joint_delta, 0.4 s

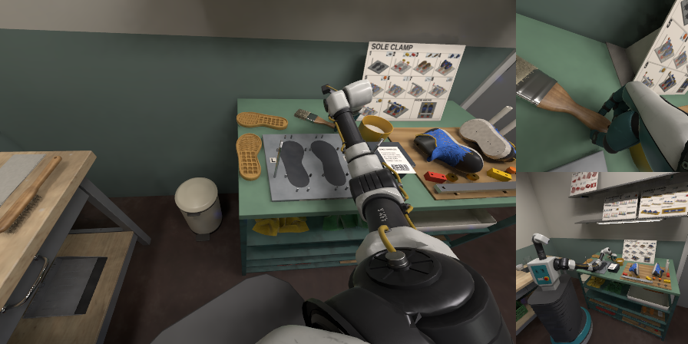R joints 40 49 66 16 -77 44, 505 -686 17, 4 0 -100, 46 -89 2, 14, tips 15 26 124, 15 66 125, 7 44 64, -10 41 57, -22 41 52. Torso joints 254. Base. Head -30 45. Camera 117 -47 496, 53 -35 -77, -50 -87 5

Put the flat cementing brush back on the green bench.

R483470525410488722486t502517496i502484495m500501499r500502498l500500499 B500500500 E501500
